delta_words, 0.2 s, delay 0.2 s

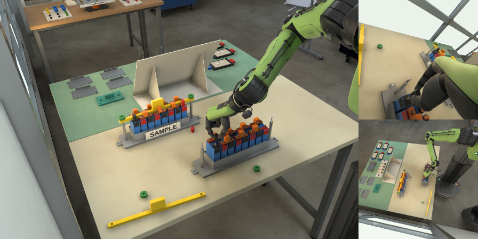R 99 717 856, -1 100 2, -94 -2 33, 3, tips 16 33 123, 16 59 125, 7 45 63, -10 43 56. Base. Camera 879, -3 60 80, 100 4 0

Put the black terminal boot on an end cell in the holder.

R left 1 down 10 ccw 2 tipright 1 close 3t501512496i502488496m500500500r500500500 B500500500
